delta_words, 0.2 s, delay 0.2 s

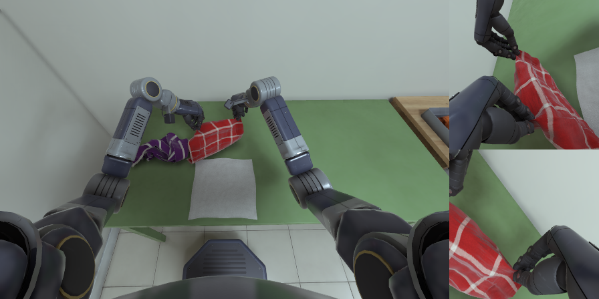R 53 525 516, -1 100 1, -42 -1 91, 0, tips 16 40 125, 22 51 126, 8 50 127, -13 47 122, -28 49 109. L -113 524 458, 2 100 1, -89 2 -45, 0, tips 14 -40 125, 21 -53 126, 4 -53 126, -13 -47 122, -28 -49 110. Base. Head 0 56. Camera 1490, 0 83 56, 100 0 0

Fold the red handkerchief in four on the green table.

R right 2 up 76 away 14 tipaway 5 ccw 2 tipleft 2t503536481i497479490m497488494r500500500l500500500 L left 2 up 75 away 11 tipaway 4 ccw 2 tipright 7t505463480i498522490m501511494r500500500l500500500 B500500500
